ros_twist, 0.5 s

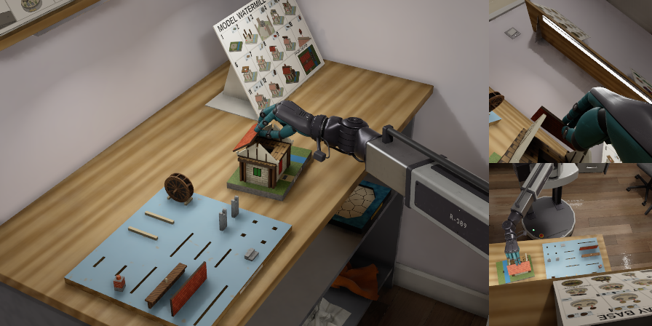R 681 -480 997, 79 -15 -59, 58 -10 81, 0, tips 15 39 122, 23 54 121, 7 54 123, -8 29 64, -17 31 57. Base. Camera 336 1049 1954, 20 -80 -56, -97 -24 -2

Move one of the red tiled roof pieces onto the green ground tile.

twist: {linear: {x: 0.000, y: 0.000, z: -0.016}, angular: {x: 0.01, y: 0.01, z: 0.02}}
gripper: {position: 0.000}
thumb: {thumb_x: 0.000, thumb_y: 0.000, thumb_z: 0.000}
index: {index_x: 0.000, index_y: 0.000, index_z: 0.000}
middle: {middle_x: 0.000, middle_y: 0.000, middle_z: 0.000}
ring: {ring_x: 0.000, ring_y: 0.000, ring_z: 0.000}
little: {little_x: 0.000, little_y: 0.000, little_z: 0.000}
cmd_vel: {linear: {x: 0.000, y: 0.000}, angular: {z: 0.000}}
